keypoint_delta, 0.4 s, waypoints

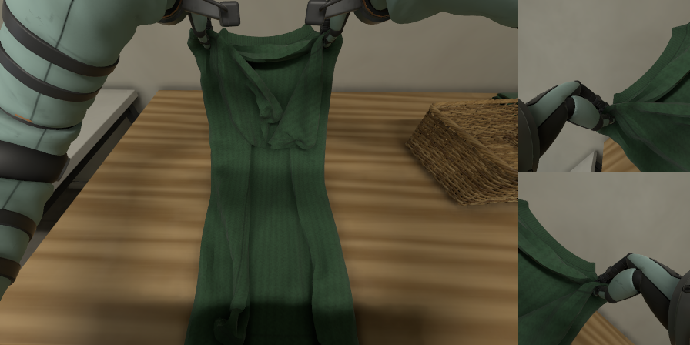R 119 91 376, 0 85 53, 0 -53 85, 2, tips 12 30 104, 18 43 106, 4 46 105. L -92 92 377, 0 85 53, 0 53 -85, 0, tips 13 -30 105, 18 -42 106, 3 -43 107. Base. Head 0 30. Camera 363, 0 78 62, 100 0 0

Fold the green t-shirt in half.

R500500499501498505501503497t505535480i496474485m501487493 L500499499500498504500503497t505464480i496525486m502514491 B446500499 E500501
